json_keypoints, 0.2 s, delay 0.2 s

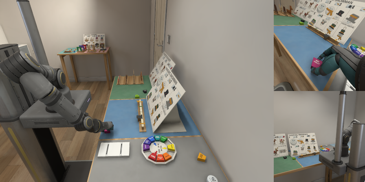R 310 -52 799, -17 44 -88, 94 35 0, 18, tips 13 17 105, 12 59 106, 5 37 62. Base. Camera 484 -692 1386, 0 88 -47, 100 -2 -2
{"arm": {"points": [330.6, -104.8, 904.5, 292.6, -58.4, 798.8, 328.3, -45.1, 798.7], "thumb": [12.7, 17.4, 104.7], "index": [12.4, 59.0, 105.9], "middle": [4.9, 37.0, 61.7]}, "base": [0.0, 0.0, 0.000]}

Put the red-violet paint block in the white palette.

{"arm": {"points": [332.0, -105.0, 919.5, 302.0, -55.2, 813.9, 322.2, -48.0, 813.8], "thumb": [13.6, 31.3, 101.6], "index": [14.3, 44.0, 101.8], "middle": [4.9, 37.0, 58.7]}, "base": [0.1, -0.1, 0.000]}
